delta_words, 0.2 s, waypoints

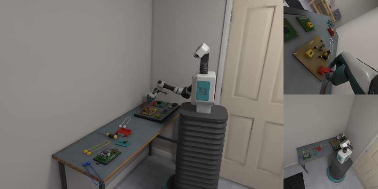R 88 788 2110, -43 90 6, -47 -16 -87, 7, tips 15 32 124, 15 61 125, 7 45 63, -10 42 56, -22 42 51. Base. Camera 888, 0 31 95, 100 -1 0

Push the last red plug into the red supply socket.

R right 0 tipaway 0 close 7t502515495i502486495m500500500r500500500l500500500 B500500500
